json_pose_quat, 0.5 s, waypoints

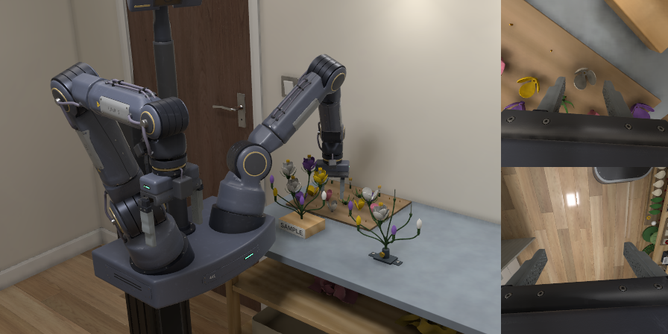R 358 -337 416, 0 0 -100, 0 100 0, 110. L 60 614 74, 0 -1 -100, -86 -50 0, 53. Base. Camera 1239 -1063 973, -63 68 -36, 74 67 -4
{"right": {"position": [0.358, -0.337, 0.416], "rotation": [0.001, -0.001, -1.000, 0.000], "gripper": 0.110}, "left": {"position": [0.060, 0.614, 0.074], "rotation": [0.002, 0.867, -0.497, 0.003], "gripper": 0.053}, "base": [0.000, 0.000, 0.000]}

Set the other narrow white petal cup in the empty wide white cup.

{"left": {"position": [0.059, 0.614, 0.044], "gripper": 0.045}}
